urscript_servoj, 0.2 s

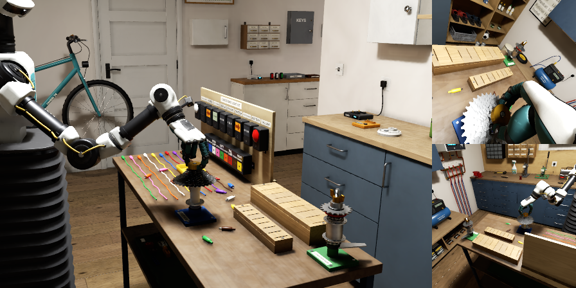R joints 43 16 85 -12 -99 38, 575 -414 178, 1 1 -100, 65 -76 0, 34, tips 16 22 124, 24 71 125, 7 71 125, -10 41 56, -22 42 51. Torso joints 378. Base. Camera 329 -1698 581, 23 94 -25, 97 -23 1
servoj([0.7504, 0.2798, 1.4840, -0.2020, -1.7197, 0.6548])
rq_move(165)
set_thumb([0.016, 0.022, 0.124])
set_index([0.024, 0.071, 0.125])
set_middle([0.007, 0.071, 0.125])
set_ring([-0.010, 0.041, 0.056])
set_little([-0.022, 0.042, 0.051])
set_torso([0.378])
set_base([0.000, 0.000, 0.0000])

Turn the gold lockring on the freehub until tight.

servoj([0.8638, 0.1847, 1.2532, -0.4979, -1.8210, 1.0303])
rq_move(205)
set_thumb([0.016, 0.038, 0.121])
set_index([0.022, 0.064, 0.124])
set_middle([0.006, 0.062, 0.123])
set_ring([-0.010, 0.043, 0.055])
set_little([-0.022, 0.042, 0.050])
set_base([0.000, 0.000, 0.0001])
